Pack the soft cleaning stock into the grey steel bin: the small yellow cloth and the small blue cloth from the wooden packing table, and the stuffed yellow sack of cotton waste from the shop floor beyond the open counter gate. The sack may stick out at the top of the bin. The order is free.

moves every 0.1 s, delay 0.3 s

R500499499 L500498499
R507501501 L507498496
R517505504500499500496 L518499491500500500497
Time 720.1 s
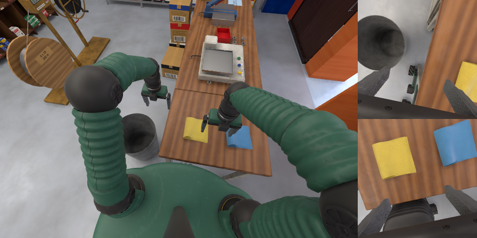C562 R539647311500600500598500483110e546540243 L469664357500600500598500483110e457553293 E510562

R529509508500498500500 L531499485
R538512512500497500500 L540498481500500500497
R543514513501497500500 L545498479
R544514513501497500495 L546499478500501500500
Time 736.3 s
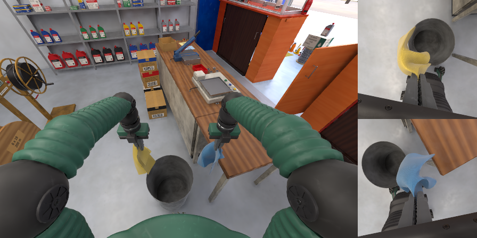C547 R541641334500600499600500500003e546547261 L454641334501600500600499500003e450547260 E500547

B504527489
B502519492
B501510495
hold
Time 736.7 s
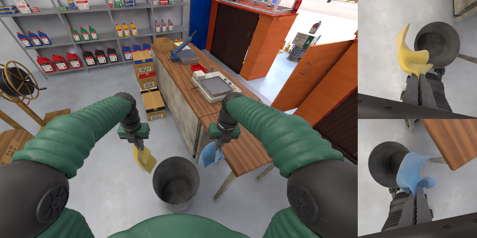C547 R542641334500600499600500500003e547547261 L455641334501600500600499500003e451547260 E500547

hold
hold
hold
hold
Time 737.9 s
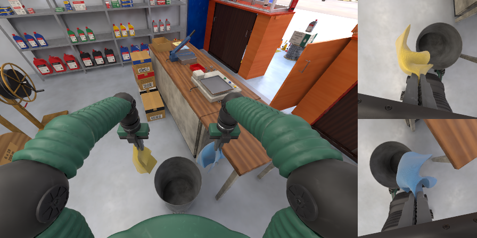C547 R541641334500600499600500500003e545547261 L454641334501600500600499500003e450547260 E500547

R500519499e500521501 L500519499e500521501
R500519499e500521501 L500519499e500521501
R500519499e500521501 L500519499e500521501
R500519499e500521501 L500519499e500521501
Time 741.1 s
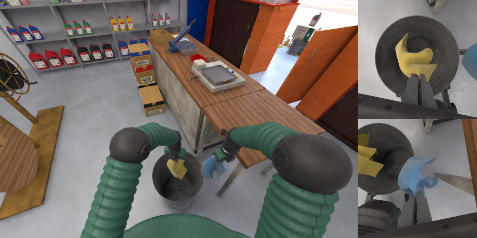C547 R552679335496600508592500539003e550554276 L494702349504599510592500461003e469575296 E500547

L499551501506500497500
L500552501506500497500
L499552502506500498500
L499551501506500498500
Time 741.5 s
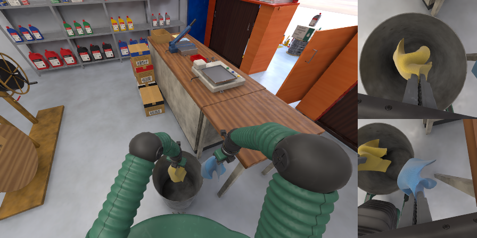C547 R552680335496600509592500540003e550554276 L496725350507598517592500460003e474590303 E500547

R500499499 L500551501506500497500
L500551501507500497500
L499551502507500498500
L499551501506500498500
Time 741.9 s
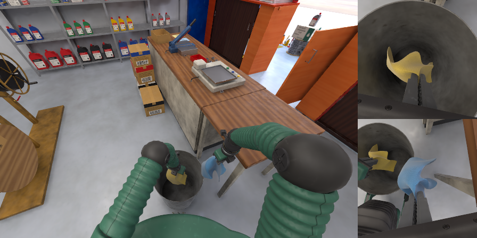C547 R552680335496600509592500540003e550554276 L496748350510597523592500460003e478609308 E500547

L499552501506500497500
L499548501506500497500
L499538501505500498500
L499525501504500499540
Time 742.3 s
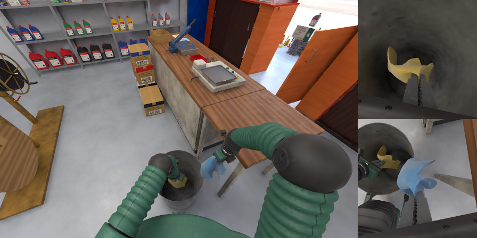C547 R552680335496600509592500540003e550554276 L497771351513594531592500460003e480632308 E500547

L499511501503500499540
L500502501501500499540
L500498500500500500538
hold
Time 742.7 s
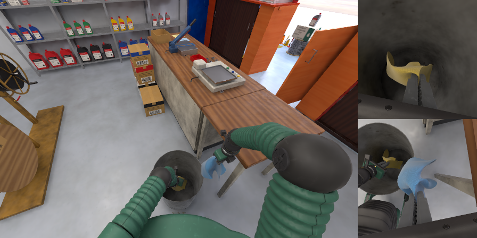C547 R552680335496600509592500540003e551554276 L497788351516592536592500460007e478651303 E500547

hold
L500499500
hold
hold
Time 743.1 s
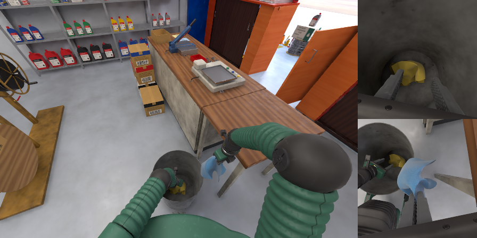C547 R552680335496600509592500540003e551554276 L497789351516591537592500460059e478652302 E500547

hold
hold
hold
L499498500
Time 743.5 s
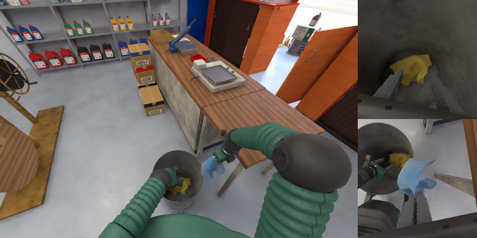C547 R552680335496600509592500540003e551554276 L497789351516591537592500460059e478653302 E500547

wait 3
L500486500
L500472501
L500459501
L501452501
L501448501
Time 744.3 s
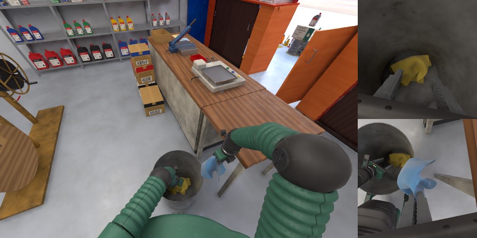C547 R552680335496600509592500540003e551554276 L497786352516591537592500460059e478650303 E500547

L500448501
L499448500
L497448499500500500503
L493449496499499500500
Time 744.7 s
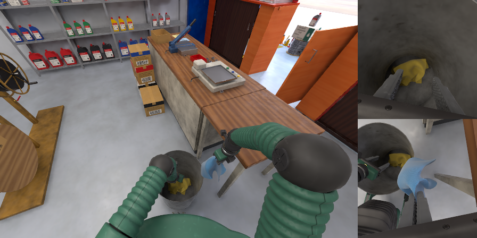C547 R552680335496600509592500540003e550554276 L497766352516591538592500460059e480630307 E500547

L488450492497498501508
L482453488495495501500
R497498500 L477455485492493501505
R487502502 L474458482491492502500
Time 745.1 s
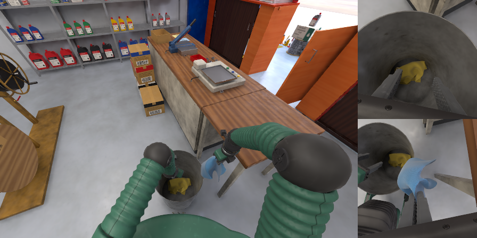C547 R552680335496600509592500540003e550554276 L495744351516592537592500461068e479608307 E500547

R475506505 L471460480491492502506
R463510509 L470462479491492502500
R454512511 L469462479491492502506
R451513511 L469462479491492502500
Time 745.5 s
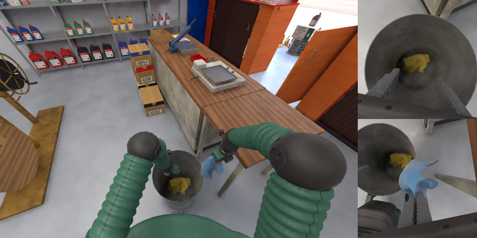C547 R548681336496600509592500540003e550555277 L485726344510595529596498471079e472588303 E500547

R451513511 L470461479491492502506
R451513511501500501500 L471461478491492502500
R451514511 L470461478491492502506
R453516511 L470461479491492502500
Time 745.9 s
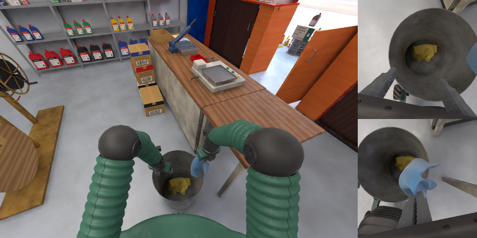C547 R530687341497600508592500540003e541559283 L473710336505598518598498482091e462572296 E500547

R455520511 L472462479492492501503
R462529509502500501500 L477468483493494501500
R470537507504500502500 L483477487494495501500
R481544506505499502500 L491487493
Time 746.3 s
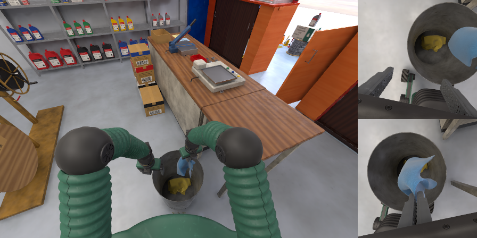C547 R509694346496600509592500539003e530567290 L460694327502600507600499494100e453560284 E500547

R490548504506499502500 L498495497498499501500
R497550502506500503500
R500550501506500503500
R501550501506500503500
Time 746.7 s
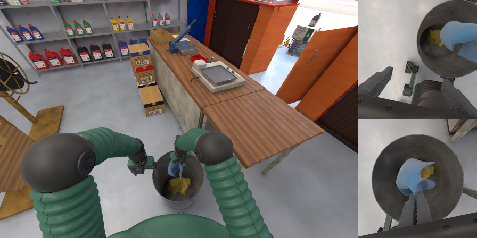C547 R498712350495599513592499540003e520579297 L454686323501600501600499500100e449554276 E500547

R501549500505500503500
R501549500505500503500
R501550501506500503500
R502550501506500502500
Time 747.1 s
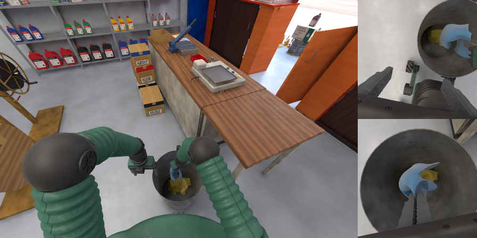C547 R497734350491598520592500540003e517595304 L454686323500600500600500500100e450554276 E500547

R502550501506500502500
R501550501506500503500
R501550501506500503500
R502549501506500502500
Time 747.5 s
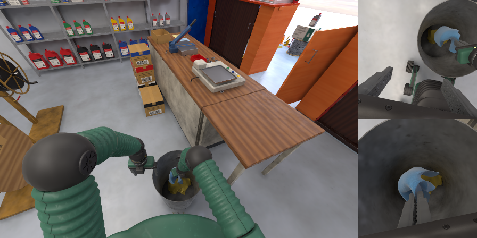C547 R496756351489596527592500540003e515614308 L454686323500600500600500500100e450554276 E500547

R502547501506500502500
R502539501505500502500
R502527500504500502540
R502513500503500501540
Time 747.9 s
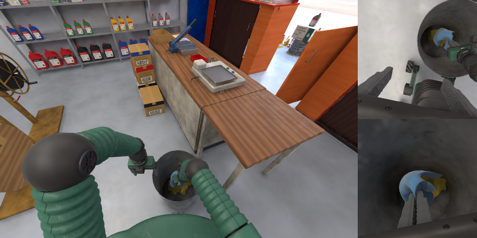C547 R496778351486593533592500540003e516637307 L454686323500600500600500500100e450554276 E500547

R502504500501500501540
R501499501500500500536
hold
R500498500
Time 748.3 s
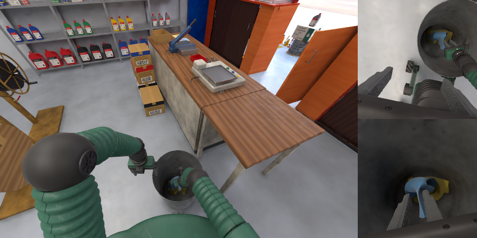C547 R496789351484591538592500540032e517652303 L454686323500600500600500500100e450554276 E500547

hold
hold
hold
hold
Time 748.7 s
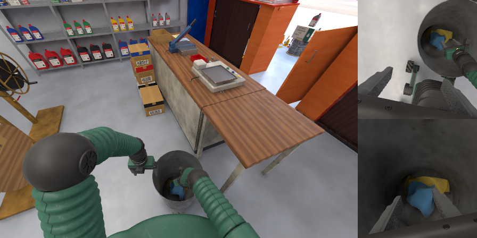C547 R497789351484591537592500540060e518652303 L454686323500600500600500500100e450554276 E500547

hold
hold
R501499500
R502499500
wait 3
R500485500
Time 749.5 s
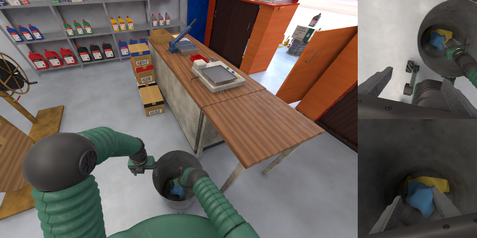C547 R497789352484591537592500540060e518652303 L454686323500600500600500500100e450554276 E500547

R499471500
R499459501
R499453500
R499449501
R500448501500500500500
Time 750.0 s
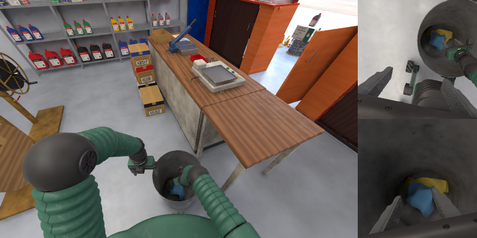C547 R497783352484591537592500540060e517646305 L454686323500600500600500500100e450554276 E500547

R501447500
R503448498
R507449495499501500500
R512451492497503500508
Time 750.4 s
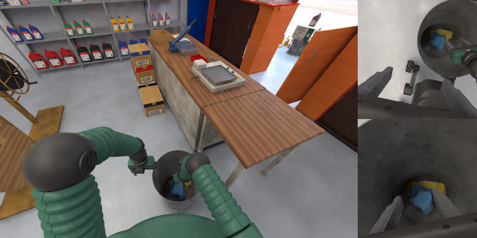C547 R497763352484591538592500540060e516625308 L454686323500600500600500500100e450554276 E500547

R517453488494505499500
R522456485492507498507
R527458482491508498500
R529460480491508498506
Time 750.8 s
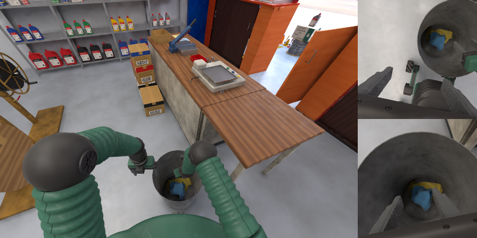C547 R499741350484592537592500538067e518603307 L455686323500600500600500500100e450554276 E500547

R530461479491508498500
R530462478491508498505
R530462478491508498500
R530461478491508498506
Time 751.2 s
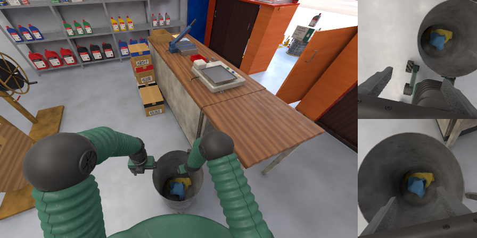C547 R510724343490596528596502528080e525584302 L454686323500600500600500500100e450554276 E500547

R530461479491508498500
R530461479491508498506
R530461478491508498500
R529463478492508498503
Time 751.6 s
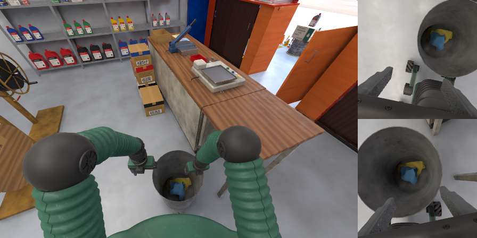C547 R522708334495598517599502516091e533568292 L454686323500600500600500500100e450554276 E500547

R524469482493507498500
R518477487494505499500
R509487493
R503495497498501499500
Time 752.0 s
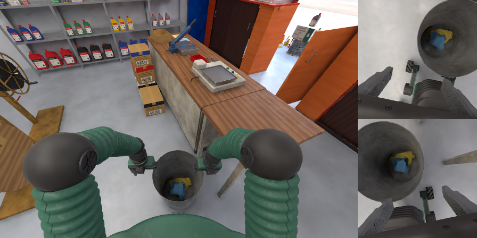C547 R534692326499600506600501504100e540557280 L454686323500600500600500500100e449554276 E500547

hold
hold
hold
B495498498
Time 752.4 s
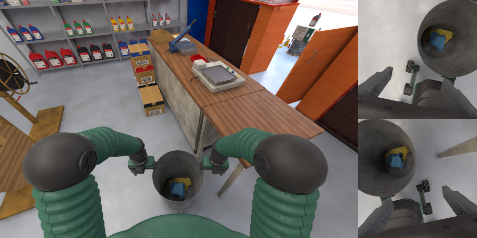C547 R539686323500600501600500500100e542554276 L454686323500600500600500500100e449554277 E500547

B487494495
B478490491
B470486488
L502497498 B462482485
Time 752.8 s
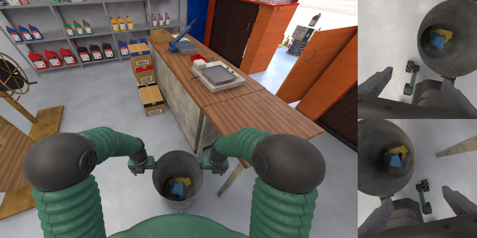C547 R539686322500600500600500499100e542554275 L455686322500600500600500500100e450554276 E500547

B455480482
B449478479
B445476478
B441474477
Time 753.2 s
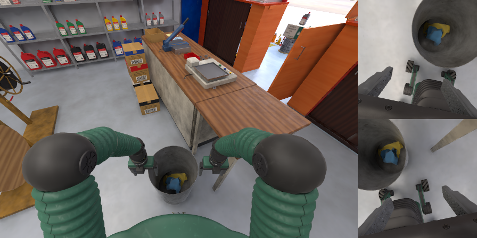C547 R540686322500600500600500499100e543554275 L455686322500600500600500500100e450554276 E500547

B439473476
B439473475
B440474475
B442475477
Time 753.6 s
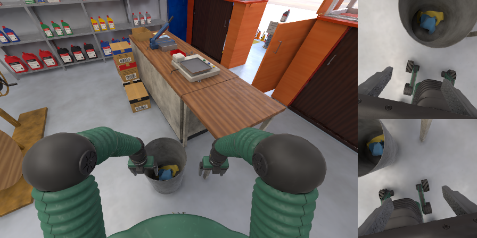C547 R539686322500600500600500499100e542554275 L454686323500600500600500500100e450554276 E500547

B446476478
B451478480
R499499500500500500500 B457481483
B464484486
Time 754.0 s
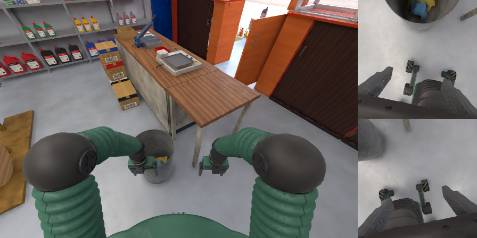C547 R539686323500600500600500500100e541554276 L454686323500600500600500500100e449554277 E500547

B472487489
B481491492
B490496496
B498498498
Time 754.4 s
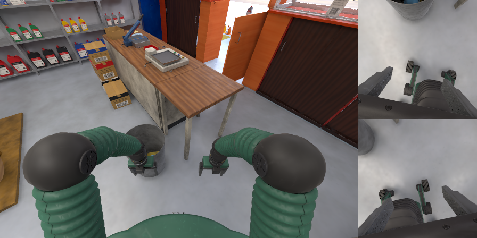C546 R539686323500600501600500499100e541554277 L454685323500600500600500500100e448554277 E500547

B504498497
B509496495
B514493492
B518489489
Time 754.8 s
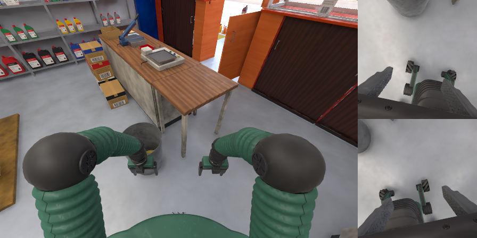C547 R539686323500600501600500500100e541554277 L454686323500600500600500500100e449554277 E500547

B522487486
B526485483
B530483481
B534481479
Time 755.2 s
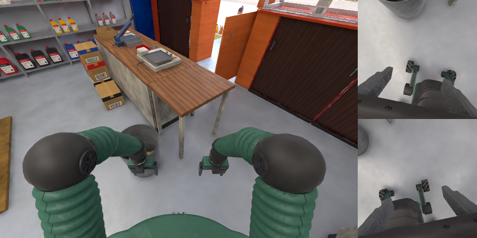C547 R540686323500600501600500499100e543554276 L455686323500600500600500500100e450554277 E500547

B537479476
B541476473
B544474471
B547472469
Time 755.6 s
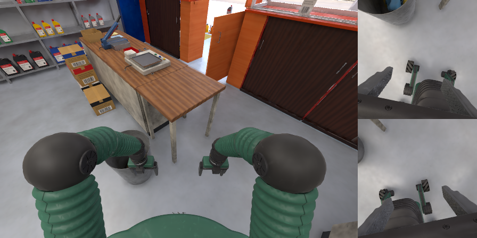C547 R540686323500600501600500499100e542554276 L455686323500600500600500500100e450554277 E500547

B550470468
B552468466
B554467464
B557466463
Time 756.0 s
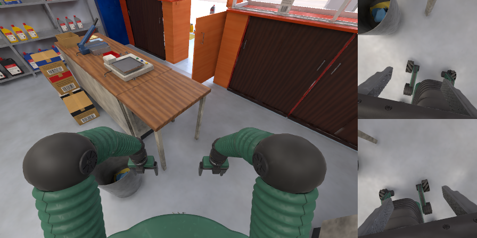C547 R540686323500600500600500499100e542554276 L455686323500600500600500500100e450554277 E500547

B559465462
B560464461
B561463460
B562463459
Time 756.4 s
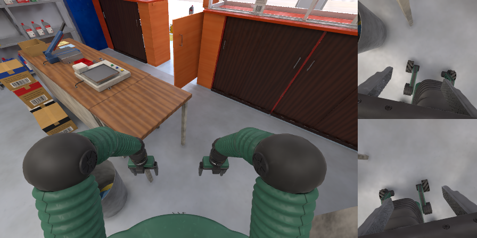C547 R540686323500600501600500499100e542554276 L455686323500600500600500500100e450554277 E500547

B562462459
B562462459
B562462459
B562463460
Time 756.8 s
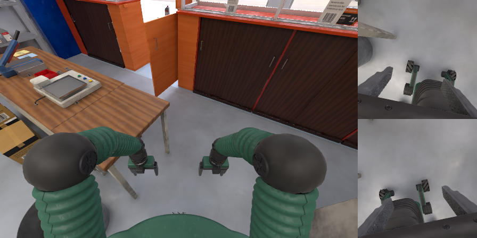C547 R540686322500600500600500499100e542554276 L455686323500600500600500500100e450554276 E500547

B562463460
B560463460
B559464461
B558465463
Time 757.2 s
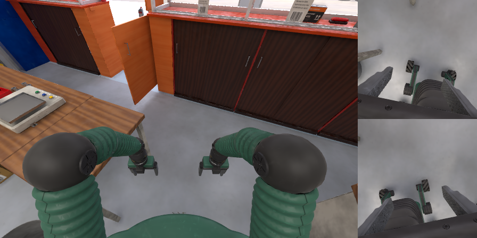C547 R539686322500600500600500499100e542554276 L455686323500600500600500500100e450554276 E500547

B556467464
B553468465
B550470466
B548471468
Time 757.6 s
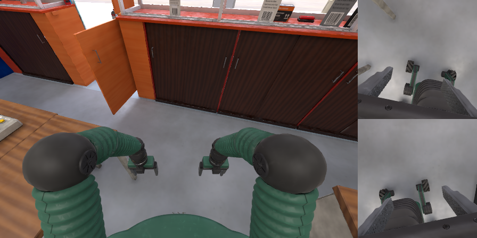C547 R539686322500600500600500499100e542554276 L454686323500600500600500500100e450554276 E500547

B546473471
B542475473
B539477475
B535479477
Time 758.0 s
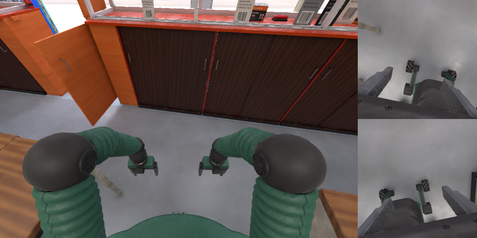C547 R539686322500600500600500499100e542554276 L454686323500600500600500500100e449554276 E500547

B531482479
B528484482
B524486485
B519489487
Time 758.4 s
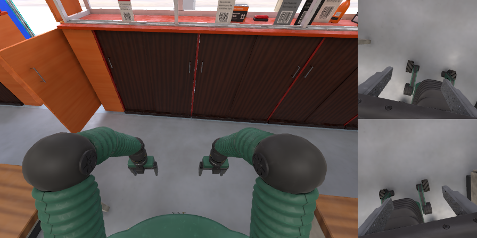C547 R539686322500600500600500499100e541554275 L454686323500600500600500500100e449554276 E500547

B515492490
B511494493
B506496496
hold
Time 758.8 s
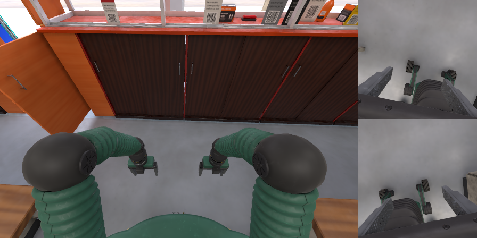C547 R539686322500600500600500499100e541554275 L454686322500600500600500500100e449554276 E500547

B503500503
R499498499 B507501507
B512501510
B517502514
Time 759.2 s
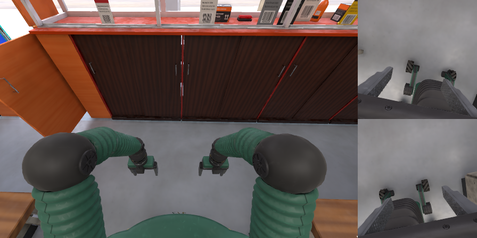C547 R539686322500600500600500499100e541554275 L454686322500600500600500500100e449554276 E500547

B521502518
B526502522
B530502526
B534503529
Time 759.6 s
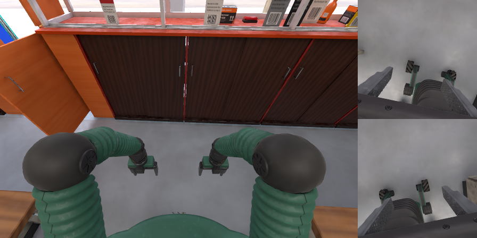C547 R539686323500600501600500499100e541554276 L454686323500600500600500500100e449554277 E500547

B538504532
B542504536
B546504539
B550505542
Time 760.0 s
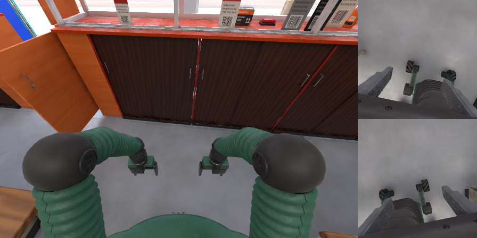C547 R539686323500600500600500499100e541554276 L454686323500600500600500500100e449554277 E500547

B553506545
B556506548
B559506550
B561507552
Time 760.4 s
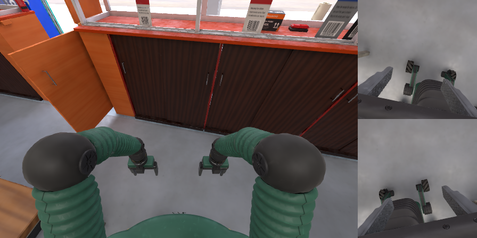C547 R539686323500600500600500499100e541554276 L454686323500600500600500500100e449554277 E500547

B563508555
B566508557
B568507558
B569508559
